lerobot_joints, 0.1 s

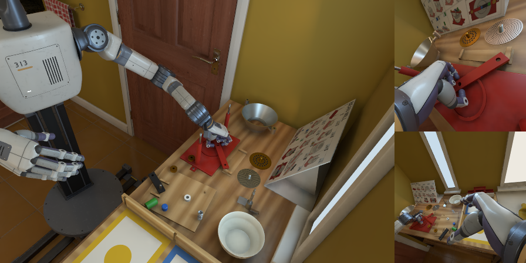R joints 59 42 -27 113 -102 73 -116, 543 -98 1228, -6 78 -62, 99 12 5, 96, tips 15 -12 123, 21 106 124, 4 106 125, -13 107 122, -28 104 102. L joints 25 48 -24 91 16 -87 74, 562 474 853, 0 0 -100, -52 -85 0, 18, tips 16 -24 106, 17 -70 107, 6 -43 74, -10 -40 66, -21 -39 59. Torso joints 727. Base. Camera 1022 -182 1686, -48 54 -69, 69 72 8
{"right_j1.pos": 59.2, "right_j2.pos": 41.8, "right_j3.pos": -27.5, "right_j4.pos": 112.6, "right_j5.pos": -101.8, "right_j6.pos": 73.0, "right_j7.pos": -116.3, "right_grip.pos": 100, "right_thumb_x.pos": 14.9, "right_thumb_y.pos": -12.0, "right_thumb_z.pos": 123.1, "right_index_x.pos": 21.1, "right_index_y.pos": 105.6, "right_index_z.pos": 124.2, "right_middle_x.pos": 3.9, "right_middle_y.pos": 106.3, "right_middle_z.pos": 125.3, "right_ring_x.pos": -12.6, "right_ring_y.pos": 106.7, "right_ring_z.pos": 121.6, "right_little_x.pos": -28.1, "right_little_y.pos": 104.4, "right_little_z.pos": 102.2, "left_j1.pos": 24.6, "left_j2.pos": 47.5, "left_j3.pos": -23.9, "left_j4.pos": 91.3, "left_j5.pos": 16.2, "left_j6.pos": -87.1, "left_j7.pos": 74.1, "left_grip.pos": 18, "left_thumb_x.pos": 16.5, "left_thumb_y.pos": -23.9, "left_thumb_z.pos": 106.0, "left_index_x.pos": 17.0, "left_index_y.pos": -70.0, "left_index_z.pos": 107.0, "left_middle_x.pos": 6.1, "left_middle_y.pos": -43.1, "left_middle_z.pos": 73.9, "left_ring_x.pos": -9.8, "left_ring_y.pos": -40.4, "left_ring_z.pos": 65.9, "left_little_x.pos": -21.3, "left_little_y.pos": -38.9, "left_little_z.pos": 59.3, "t1.pos": 727.1, "forward.pos": 0.0, "left.pos": 0.0, "turn_left.pos": 0.0}

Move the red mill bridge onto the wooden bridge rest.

{"right_j1.pos": 59.3, "right_j2.pos": 41.8, "right_j3.pos": -27.5, "right_j4.pos": 112.5, "right_j5.pos": -101.8, "right_j6.pos": 73.0, "right_j7.pos": -116.3, "right_grip.pos": 100, "right_thumb_x.pos": 14.9, "right_thumb_y.pos": -12.0, "right_thumb_z.pos": 123.1, "right_index_x.pos": 21.1, "right_index_y.pos": 105.6, "right_index_z.pos": 124.3, "right_middle_x.pos": 3.9, "right_middle_y.pos": 106.3, "right_middle_z.pos": 125.3, "right_ring_x.pos": -12.6, "right_ring_y.pos": 106.7, "right_ring_z.pos": 121.6, "right_little_x.pos": -28.1, "right_little_y.pos": 104.3, "right_little_z.pos": 102.2, "left_j1.pos": 24.9, "left_j2.pos": 47.9, "left_j3.pos": -24.9, "left_j4.pos": 90.8, "left_j5.pos": 16.6, "left_j6.pos": -86.4, "left_j7.pos": 74.8, "left_grip.pos": 17, "left_thumb_x.pos": 16.5, "left_thumb_y.pos": -24.5, "left_thumb_z.pos": 105.9, "left_index_x.pos": 17.0, "left_index_y.pos": -67.4, "left_index_z.pos": 107.2, "left_middle_x.pos": 6.1, "left_middle_y.pos": -43.1, "left_middle_z.pos": 74.0, "left_ring_x.pos": -9.9, "left_ring_y.pos": -40.6, "left_ring_z.pos": 66.2, "left_little_x.pos": -20.6, "left_little_y.pos": -39.0, "left_little_z.pos": 59.6, "t1.pos": 726.8, "forward.pos": 0.0, "left.pos": -0.1, "turn_left.pos": 0.0}
